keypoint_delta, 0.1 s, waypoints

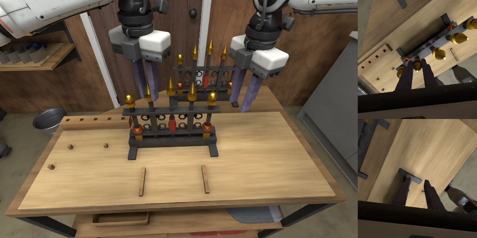R 176 312 369, 1 100 0, 41 0 -91, 39. L -83 286 374, 1 100 1, 91 -1 -41, 24. Base. Head -3 46. Camera 531, 0 72 70, 100 0 0

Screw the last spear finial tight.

R499501500501500500501500500 L501500500467500482530498519 B500500500 E501500
